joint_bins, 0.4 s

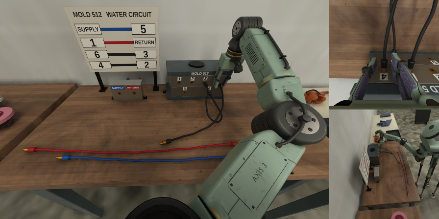R joints 62 107 -70 59 94 -104 0, 791 -313 128, 20 0 -98, -2 100 0, 36. Torso joints 559. Base. Head -2 40. Camera 241 -3 418, 76 -3 -64, -4 -100 0

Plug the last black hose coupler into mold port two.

143 136 135 149 144 121 125 76 127 128 128 128 128 128
